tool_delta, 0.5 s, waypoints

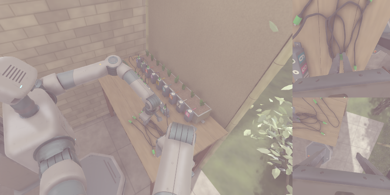R 88 625 198, 0 100 0, 59 0 -81, 128. L -13 855 569, -16 98 15, -69 0 -72, 12. Base. Camera 885, -1 73 69, 100 1 0

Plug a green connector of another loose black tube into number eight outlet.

R500500500500500500500 L506495507502500507488 B500500500
